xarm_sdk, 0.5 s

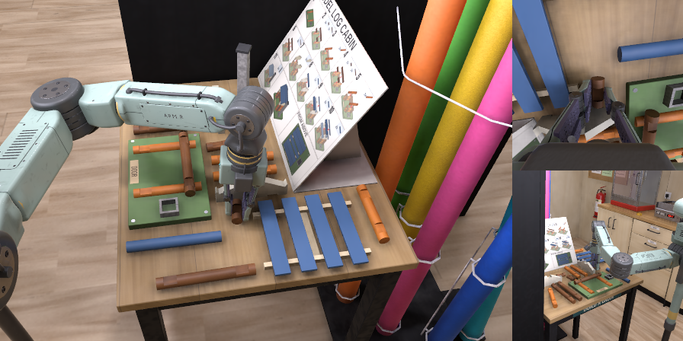R 605 243 25, -8 0 -100, -100 3 8, 20. Base. Camera 569 -360 773, 8 68 -73, 100 -8 3
arm.set_servo_cartesian([604.6, 243.2, 25.4, 175.6, -0.3, -91.9])
arm.set_gripper_position(145)
base.move(0.0, 0.0, 0.0)

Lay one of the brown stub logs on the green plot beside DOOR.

arm.set_servo_cartesian([595.0, 248.2, 88.9, 175.6, 0.0, -91.2])
arm.set_gripper_position(0)
base.move(0.0, 0.1, 0.0)
